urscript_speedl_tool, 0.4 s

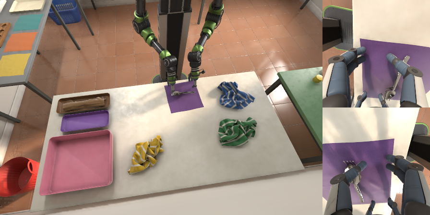R 64 1036 689, 0 100 2, -21 -2 98, 44, tips 0 -31 145, 12 30 146, -12 30 146. L 237 1036 731, 0 100 2, 22 2 -97, 47, tips 0 33 146, 12 -31 147, -12 -31 147. Base. Camera 1057, -1 90 44, 100 1 0

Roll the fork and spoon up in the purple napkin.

speedl(in_tool([0.001, -0.001, 0.003, 0.00, 0.00, 0.00]), a=5) # right
rq_move(167) # right
set_thumb([0.000, 0.000, 0.000]) # right
set_index([0.000, 0.000, 0.000]) # right
set_middle([0.000, 0.000, 0.000]) # right
speedl(in_tool([0.000, 0.001, 0.004, 0.00, 0.00, 0.00]), a=5) # left
rq_move(160) # left
set_thumb([0.000, 0.000, 0.000]) # left
set_index([0.000, 0.000, 0.000]) # left
set_middle([0.000, 0.000, 0.000]) # left
set_base([0.000, 0.000, 0.000])
